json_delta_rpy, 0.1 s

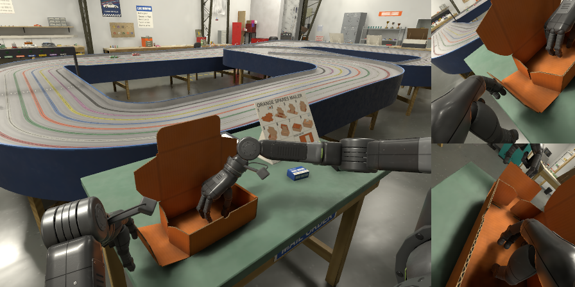R 530 -28 19, 2 4 -100, 21 98 4, 36, tips 15 21 124, 24 72 126, 6 72 125, -10 40 66, -22 39 60. L 506 242 80, -4 -21 -98, -92 40 -4, 68, tips 15 -5 124, 24 -88 125, 6 -89 125, -9 -40 66, -22 -39 59. Base. Camera 64 376 534, 69 -59 -42, -65 -76 1

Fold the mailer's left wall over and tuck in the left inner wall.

{"right": {"grip": 0.21}, "left": {"position": {"x": 1.5, "y": -7.3, "z": 4.2}, "rotation": {"roll": 0.2, "pitch": -1.6, "yaw": -3.6}, "grip": 0.72}}
